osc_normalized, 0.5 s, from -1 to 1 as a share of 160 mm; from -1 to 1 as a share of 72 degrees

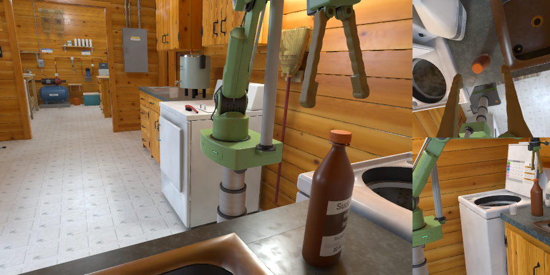R 337 809 313, -10 10 -99, 99 -9 -11, 96. Camera 723 1118 361, -42 -87 -27, -90 43 3

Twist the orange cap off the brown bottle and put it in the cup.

[-0.063, 0.030, -0.040, -0.062, -0.065, 0.004, -1.00]
